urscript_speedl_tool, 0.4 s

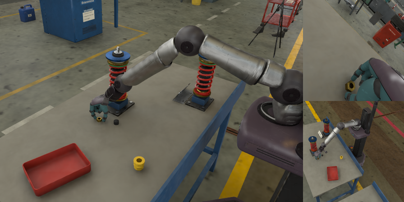R -188 747 971, 0 100 0, -93 0 36, 16, tips 15 25 125, 15 69 125, 7 42 72, -10 40 63, -21 39 58. Base. Camera 1502, 4 55 84, 100 -7 0

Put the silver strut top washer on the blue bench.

speedl(in_tool([0.000, 0.001, -0.023, 0.00, 0.00, 0.00]), a=5)
rq_move(211)
set_thumb([0.000, -0.002, 0.000])
set_index([0.000, 0.000, 0.000])
set_middle([0.000, 0.003, 0.002])
set_ring([0.000, 0.000, 0.003])
set_little([-0.001, 0.000, 0.003])
set_base([0.000, 0.000, 0.000])
